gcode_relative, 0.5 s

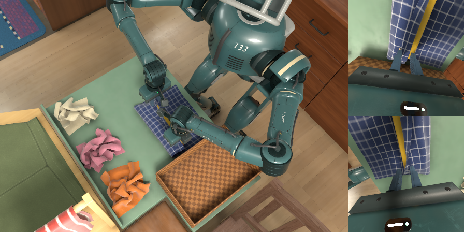R 391 -51 59, 0 0 -100, 100 0 0, 22. L 416 128 46, 0 0 -100, -100 -1 0, 22. Base. Camera 734 437 1212, -28 -31 -91, -79 61 4

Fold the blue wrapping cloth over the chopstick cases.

T1 G91 G1 X-3.8 Y-0.9 Z5.0
T2 G91 G1 X-13.5 Y0.1 Z0.1
